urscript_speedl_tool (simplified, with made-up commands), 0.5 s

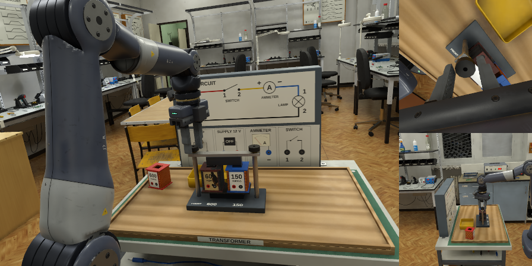R -42 256 772, 0 100 0, 62 -1 78, 36. Camera 1294, -3 27 96, 99 10 0

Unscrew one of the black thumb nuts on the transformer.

speedl(in_tool([0.000, 0.000, 0.001, 0.00, -0.01, -0.33]), a=5)
rq_move(192)
